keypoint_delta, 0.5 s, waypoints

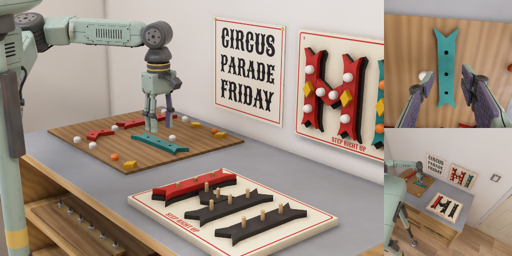R -93 480 1578, 0 100 -1, -75 0 -66, 48. Base. Camera 556, 0 30 95, 100 1 0

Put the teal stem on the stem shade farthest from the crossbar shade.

R499512505501500503501500503 B500500500
